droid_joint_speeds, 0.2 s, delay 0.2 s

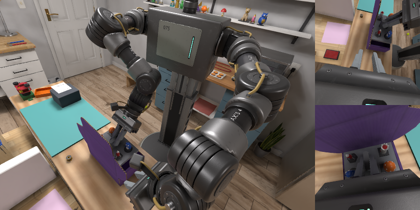R joints 99 -14 -124 94 -73 -31 31, 570 3 1004, 66 -10 -74, -15 -99 0, 13. L joints 90 21 -102 41 -68 50 -161, 666 182 1070, -9 -67 -74, -99 15 -2, 28. Torso joints 843. Base. Camera 816 311 1510, -68 -37 -63, -54 83 9

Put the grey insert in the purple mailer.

[0.00, -0.02, 0.00, -0.02, -0.01, 0.01, 0.00, 1.00, 0.00, 0.01, -0.01, 0.00, 0.00, 0.01, -0.01, 0.74, 0.000, 0.000, 0.000, 0.00]
